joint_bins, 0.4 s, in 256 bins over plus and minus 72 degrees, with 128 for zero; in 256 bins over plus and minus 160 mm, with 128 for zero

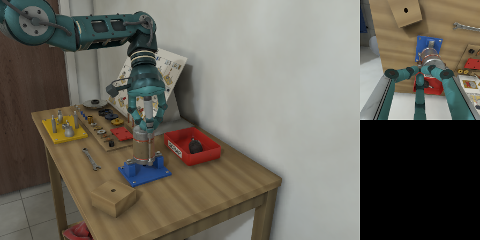R joints -6 38 52 -35 -107 -61, 565 -6 159, 8 1 -100, 44 90 4, 8, tips 0 -12 152, 10 6 152, -10 6 152. Torso joints 839. Base. Camera 187 -659 494, 54 75 -39, 81 -58 2

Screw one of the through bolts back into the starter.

128 107 164 127 170 46 24 128 126 129 130 129 128 126 129 129 128 128 128 128
